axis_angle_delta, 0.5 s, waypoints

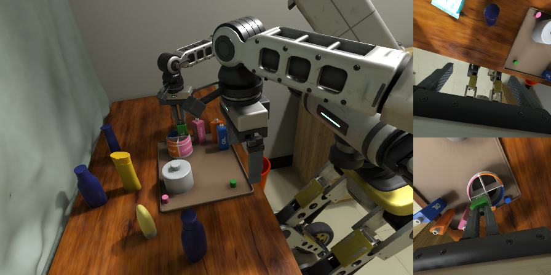R 472 -326 135, 1 0 -100, 94 -35 1, 12. L 387 115 282, 0 0 -100, 0 -100 0, 110. Base. Camera 505 464 585, -12 -81 -57, -97 22 -11

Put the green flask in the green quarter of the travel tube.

right position: 0.0 0.0 -1.7; rotation: -0.62 -0.77 0.13 0.2; gripper: 2.4
left position: 0.0 0.0 0.0
base: 0.0 0.0 0.0
